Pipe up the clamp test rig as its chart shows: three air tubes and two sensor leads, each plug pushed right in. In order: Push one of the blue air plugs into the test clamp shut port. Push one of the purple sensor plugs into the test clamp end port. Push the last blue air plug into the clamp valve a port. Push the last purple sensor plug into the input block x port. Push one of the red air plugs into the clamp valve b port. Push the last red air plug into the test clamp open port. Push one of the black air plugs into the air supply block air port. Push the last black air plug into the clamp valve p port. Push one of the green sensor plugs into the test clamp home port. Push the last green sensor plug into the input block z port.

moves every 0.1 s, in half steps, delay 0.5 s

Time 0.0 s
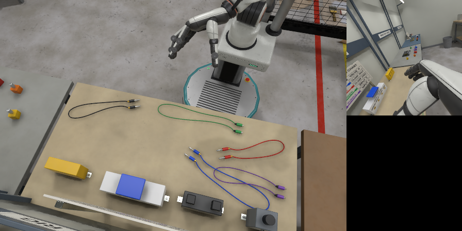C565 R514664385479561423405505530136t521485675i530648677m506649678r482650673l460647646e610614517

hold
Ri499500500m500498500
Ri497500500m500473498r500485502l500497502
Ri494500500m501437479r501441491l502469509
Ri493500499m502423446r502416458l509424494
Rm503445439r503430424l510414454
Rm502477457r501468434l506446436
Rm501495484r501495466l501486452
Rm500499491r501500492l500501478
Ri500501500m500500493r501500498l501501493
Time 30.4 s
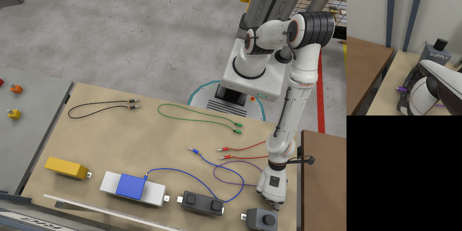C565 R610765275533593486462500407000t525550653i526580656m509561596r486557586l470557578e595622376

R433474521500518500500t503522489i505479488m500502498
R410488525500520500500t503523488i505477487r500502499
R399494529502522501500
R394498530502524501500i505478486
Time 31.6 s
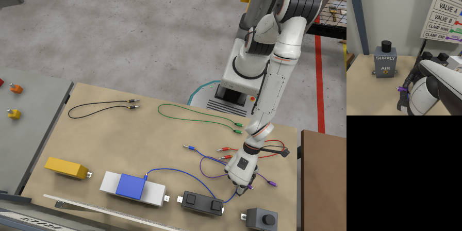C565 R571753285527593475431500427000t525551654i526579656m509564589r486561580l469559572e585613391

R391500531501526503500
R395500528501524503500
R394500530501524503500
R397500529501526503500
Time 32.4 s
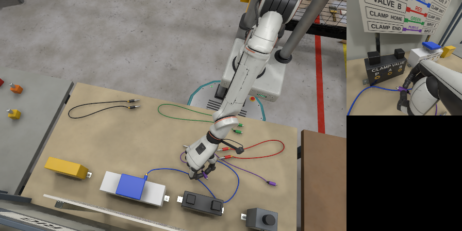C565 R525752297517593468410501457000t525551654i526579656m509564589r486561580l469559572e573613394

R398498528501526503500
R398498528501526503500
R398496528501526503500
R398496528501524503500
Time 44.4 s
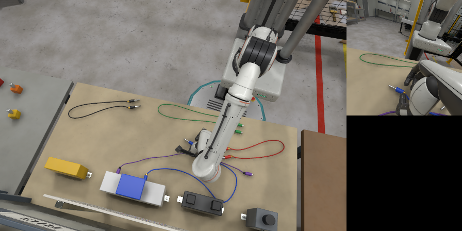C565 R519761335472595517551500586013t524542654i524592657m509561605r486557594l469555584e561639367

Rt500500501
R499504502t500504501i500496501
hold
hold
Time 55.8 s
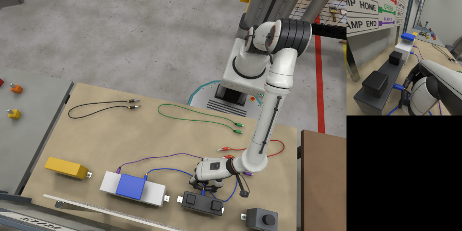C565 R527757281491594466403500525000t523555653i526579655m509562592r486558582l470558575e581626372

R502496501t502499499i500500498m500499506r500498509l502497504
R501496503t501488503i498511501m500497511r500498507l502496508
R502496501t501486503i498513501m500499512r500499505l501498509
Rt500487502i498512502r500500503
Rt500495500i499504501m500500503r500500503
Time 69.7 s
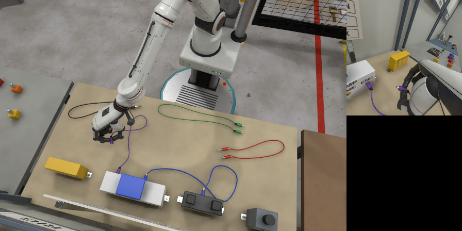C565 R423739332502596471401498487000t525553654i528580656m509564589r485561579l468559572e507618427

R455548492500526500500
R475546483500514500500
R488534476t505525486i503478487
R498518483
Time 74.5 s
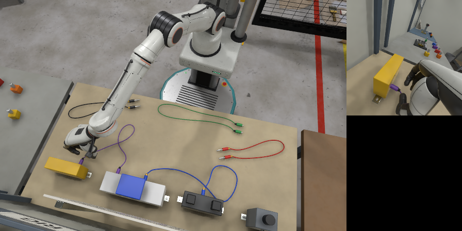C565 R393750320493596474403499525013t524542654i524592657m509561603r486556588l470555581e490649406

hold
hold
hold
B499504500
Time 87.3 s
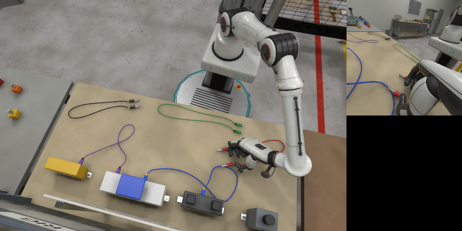C565 R563759313461590482458500591014t524542655i524592657m509562605r486557594l470555585e586651383

Rt500502501i500498501
Rt500504501i500496501
hold
Rt500503500i501496500
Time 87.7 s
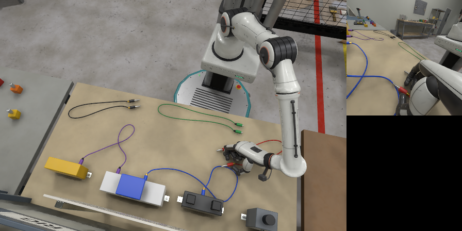C565 R561765311462590480453500588013t524542654i524591656m509562605r486557594l470555585e585653382

Rt499502500i500495500
Rt499502500
Rt499502500i500496500
Rt499503500i500496500
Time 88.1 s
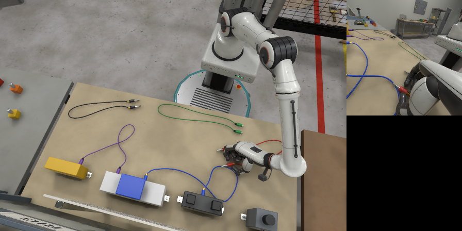C565 R561765311462590479453500588009t525545655i525589656m509562605r486557594l470555585e585653382

Ri500496501
Rt499499501i500499501
Rt500501499i500499499r500501499
Rt500503498i500497498m500500496r500501496l501501497
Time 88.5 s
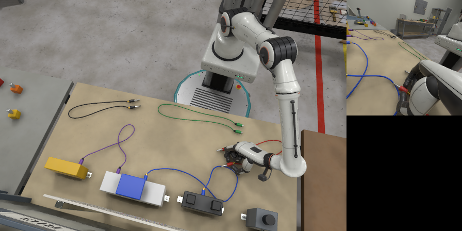C565 R561765310462590479453501588004t525547654i525585656m509562605r486557594l470555585e585653382

Rt500505498i501495498r500500496l501501496
Ri501495498m500500495r500500496
R498502504t501506498i501495498m500500495r500500496l501501496
Rr500500496
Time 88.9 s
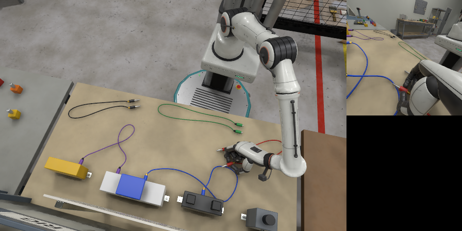C565 R561765311462590479453501588002t525549654i526582657m509562605r486557594l470555585e585653382

Rm500500496r499501496l501501497
R498498504t501508498i501493497m500500496r499501496l500501497
R498482504500498500500t501515494i502486493m500500496l500500497
R495462504498494499500t502519491i503482490m500501496r500501497l500501497
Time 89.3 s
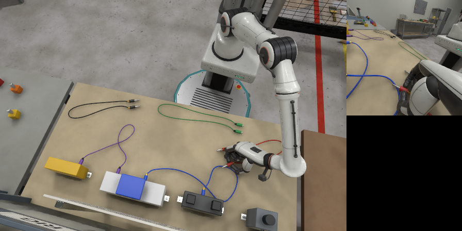C565 R561765311462590479453501588000t525550653i526581655m509562600r486557589l470556581e585653382

R492448503496492498500t502516492i503484491m500501497r500501497l500501497
R482446500496488498500t503515494i501486493m500501497
R466462496493480496500t504518492i497485492m500501498r500502498l500501498
R451478495491474495500t504514494i501488494m500501497r500502498l500501498
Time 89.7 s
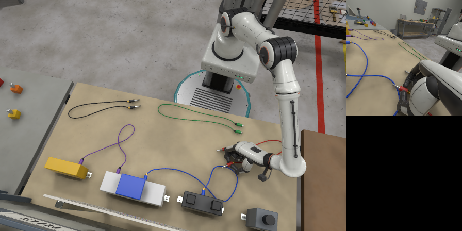C565 R561765311462590480453500588000t525551653i526581656m509562594r486558584l470558576e585653382

R441488492489470494500t504512495i501490495m500501498
R438490490489468492500t505514493i503488494r499502499
R436492489489466490500t505517491i503486492
R436492489491466491500t505519490i503483491m500500501
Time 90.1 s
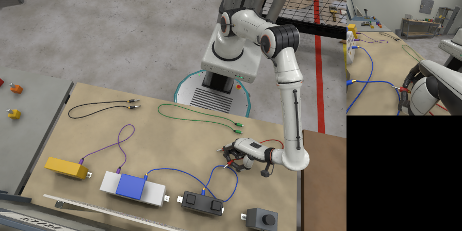C565 R558754310466590474445504584000t523551654i527579655m509563590r486559581l469559573e584644387

R434494488491466491500t505521489i503481489l501500501
R434494488492466489500t505524487i503479487
R432492487492466489500
R432494487492468489500
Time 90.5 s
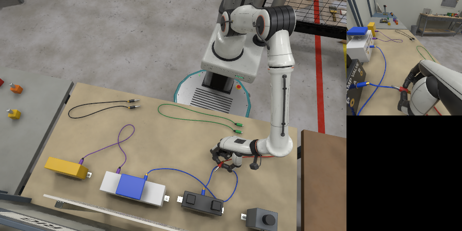C565 R546753307479589460428514568000t524551654i527579656m509564588r486561579l469560572e577632394

R436498485492468489500i503479487
R443504479495470488500
R456512477497478492500
R470516475497486496500
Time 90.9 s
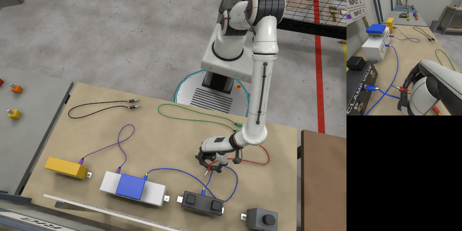C565 R533752303498587451414524546000t524552654i527579656m509564589r485562579l469560572e568624402

R487512486498494499500
R497502496
Rt505522489i503481489
Rt505517491i502485491m500500498r500500498l500500499
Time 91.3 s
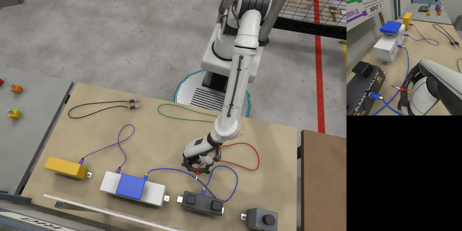C565 R521753298517585449409533524000t524552654i527579656m509564589r485562579l469560572e558622405

R498500499t505513494i502489494m500501497r500501497l500501498
R497500492501504498500t504510495i501492496m500501498r500501498l500500499
R497500480503506499500m500500501
R495502470504508500500r500500501l501499501
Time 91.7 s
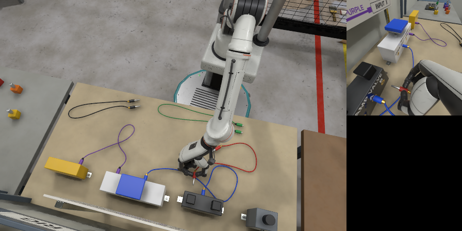C565 R519755296521584450408534520000t524552654i527579656m509564589r485562579l469560572e555624403

R493502467503506499500t503513494i502488494r500499501
R494500472t503515493i503486493
R494496481t503518491i503484491m500500501l501500501
R497496485500500500500t503520490i504482490
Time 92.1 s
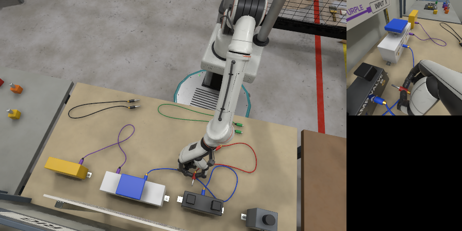C565 R518755294520584450409535522000t525551654i526580656m509565586r486562578l468560570e555625402

R496498487t503517491i503484491
R496496487t505519490i504482489
Rt506521489i505480488
Rt504522488i505478487
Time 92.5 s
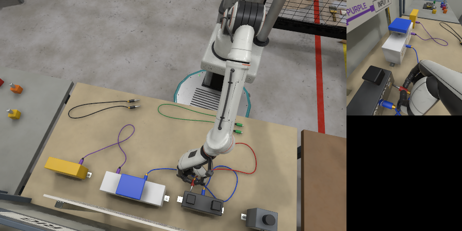C565 R517756288519585451410534526000t526552654i526580656m509565588r486561579l468560571e554630397

hold
R500492491
R503492506
R508494524
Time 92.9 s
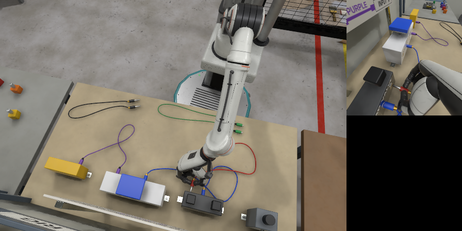C565 R517756287518585451410534527000t524552653i526580656m509565589r486561579l469560572e554632396

R511498540
R510498541t503519490i504482489m500500499
R506496528t503518491i504483490
Rt503520489i504481488
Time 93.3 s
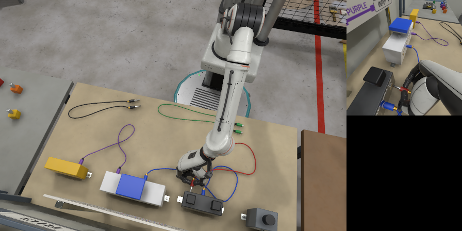C565 R517756287518585451410535526000t524552653i526580656m509565589r486561579l469560572e554631396

Rt503520490i504481489
Rt502516492i503485491m500500499r499501499l500500499
R499498502t502511495i502489494r499501498l500501499
R498498499t502509495i502491495r500501499l500500499
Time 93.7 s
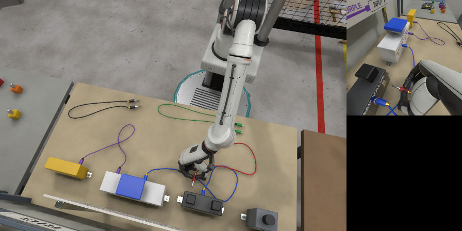C565 R519756294518585451410534526000t524552654i526580656m509565588r486561579l469560572e555627400

R496498487503498499500m500500501l501500500
R493498474r500500501l501499501
R492498469
R492498471t502513494i502488494
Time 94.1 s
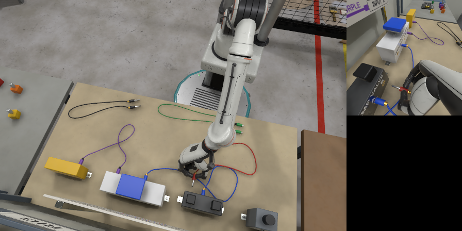C565 R519756294518585451410534526000t524552654i526580656m509565587r485562579l468560571e555626401

R494496477t502515493i502486492m500500501
R494498486t502517492i503484491
R497496492t503520490i504482489
R498498499t503516492i503485492m500500499r500500499
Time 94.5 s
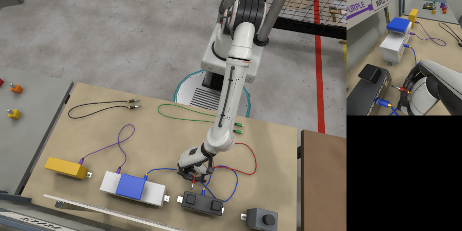C565 R518756290519586452410534526000t524551654i526580656m509564588r486562579l468560571e555629399

Rt502511495i502489495m500500498l500501499
Rt502510496i502491496m500500499l501500500
R499498502i502491495
R498498495m500500501
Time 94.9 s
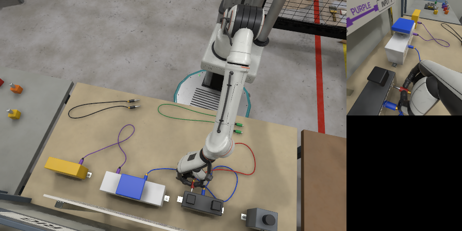C565 R516756285519586452410534526000t524552654i526579656m509564589r486562579l468559572e554632395

R498498487
R497498485t502513494i502488494r500500501
R496496482t502510495i501490495
R498496487t502503499i501497499r500500499
